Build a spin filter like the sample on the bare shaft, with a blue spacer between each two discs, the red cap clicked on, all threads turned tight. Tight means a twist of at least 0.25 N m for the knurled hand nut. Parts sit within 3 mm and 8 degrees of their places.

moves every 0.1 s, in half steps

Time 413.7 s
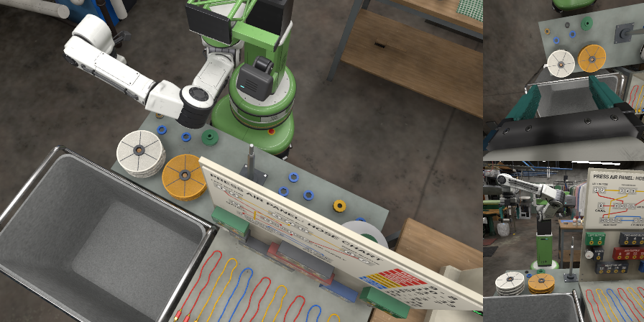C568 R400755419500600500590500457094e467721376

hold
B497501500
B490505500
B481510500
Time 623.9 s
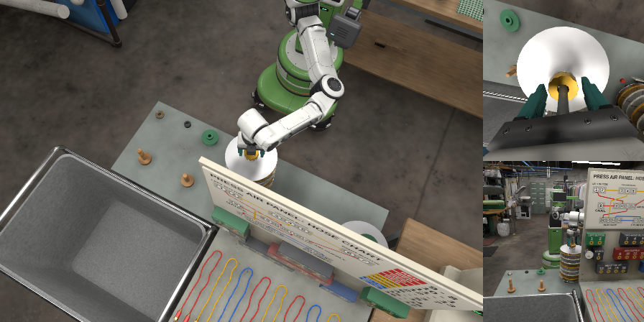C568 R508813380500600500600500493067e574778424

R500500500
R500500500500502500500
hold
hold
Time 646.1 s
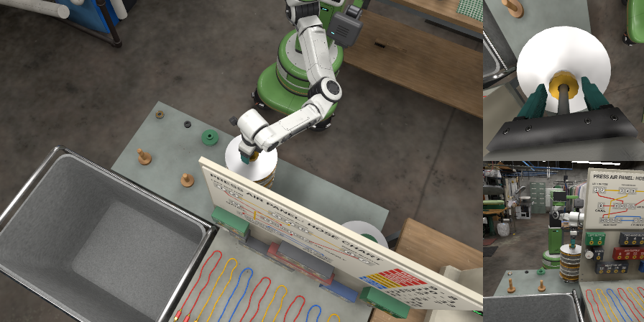C568 R508813380500600500548500588068e572782424

R500500500500392500500
R500500500500394500500e524436499
R500500503500416500476
R507500501500454500500
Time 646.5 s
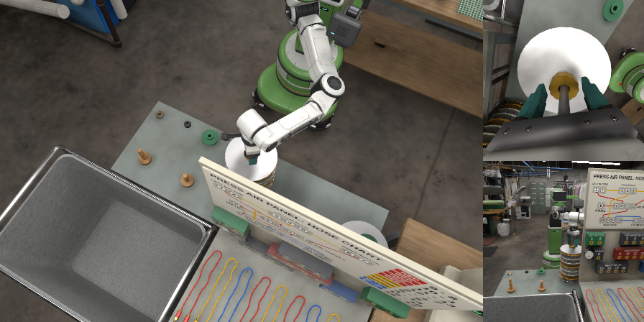C568 R508813380500600500478500598068e574775424

hold
hold
hold
R500500500500500500460
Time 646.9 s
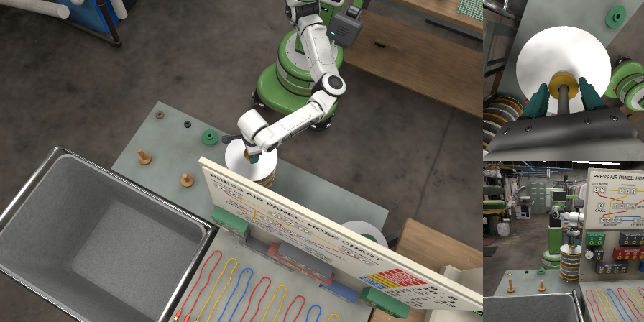C568 R508814380500600500473500596054e575775424

R500500500500500500460
R500500500500500500490
R500500500500508500490
R500500500500544500490
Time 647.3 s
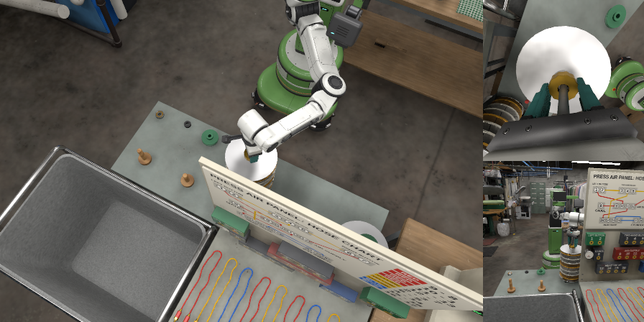C568 R508814380500600500475500597052e575775424

R500500500500584500500
R500500500500604500500
R500500500500608500500
R500498500500608500500
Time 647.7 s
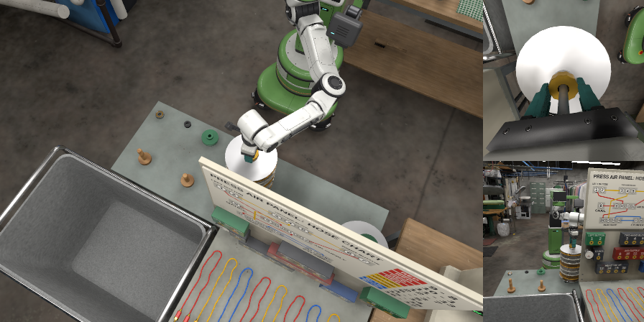C568 R508814380500600500541500591052e575775424

R500498500500608500500
R500498500500608500500
R500498500500608500500
R500498500500608500500
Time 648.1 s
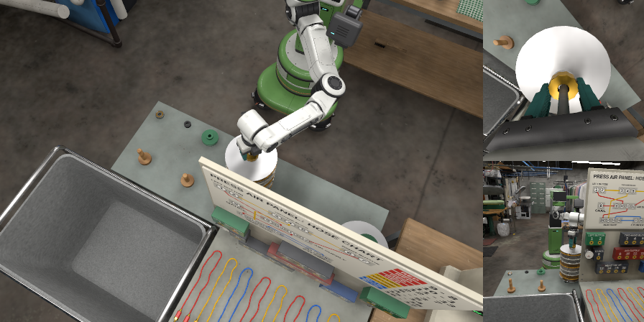C568 R508814380500600500594500535052e574776424

R500498500500610500500
R500498500500610500500
R500498500500608500500
R500498500500608500500
